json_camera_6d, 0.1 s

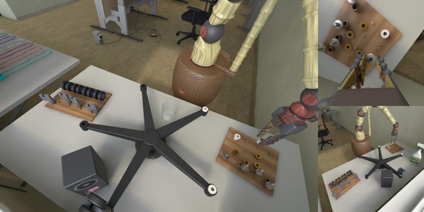R 472 146 643, -2 62 78, -7 -78 62, 25. Base. Camera 679, 6 -63 -78
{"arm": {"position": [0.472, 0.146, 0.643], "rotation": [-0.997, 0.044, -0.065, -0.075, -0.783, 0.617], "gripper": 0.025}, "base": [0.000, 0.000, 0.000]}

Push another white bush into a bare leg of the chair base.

{"arm": {"position": [0.420, 0.106, 0.640], "rotation": [-0.999, -0.033, 0.008, 0.031, -0.797, 0.603], "gripper": 0.000}, "base": [0.000, 0.000, 0.000]}
